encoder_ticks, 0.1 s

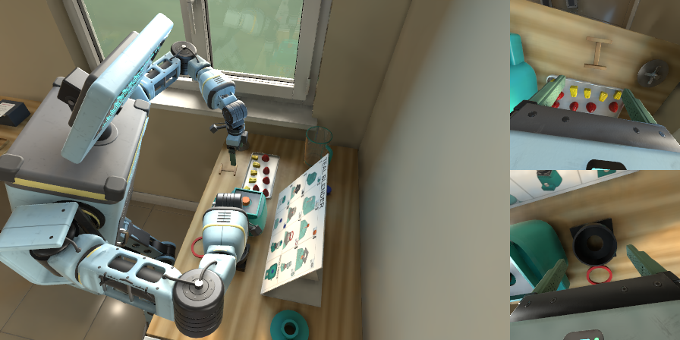R joints 115 28 -108 114 -94 74 -80, 409 -94 95, 0 0 -100, -24 -97 0, 110. L joints 126 61 -119 117 88 -72 41, 428 309 111, 1 0 -100, 25 97 1, 103. Torso joints 446. Base. Camera 447 -607 1005, 4 68 -74, 100 -5 1
3360,2372,819,3347,976,2888,1135,110,3483,2743,696,3384,3050,1225,2510,103,446,0,0,2048

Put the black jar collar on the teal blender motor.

3350,2370,814,3339,966,2882,1133,110,3483,2742,696,3384,3050,1225,2510,103,446,0,0,2048
